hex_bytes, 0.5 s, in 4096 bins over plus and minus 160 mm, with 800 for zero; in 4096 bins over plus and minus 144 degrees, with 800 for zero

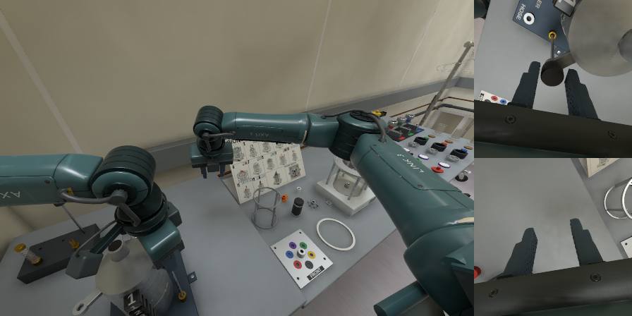R -74 350 433, -7 94 34, 98 1 18, 42. L -139 353 177, 0 100 1, -73 0 69, 32. Base. Camera 573, 0 56 83, 100 0 0

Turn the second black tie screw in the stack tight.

8008008008008008009D98027FD8107FF807482B4D800800800
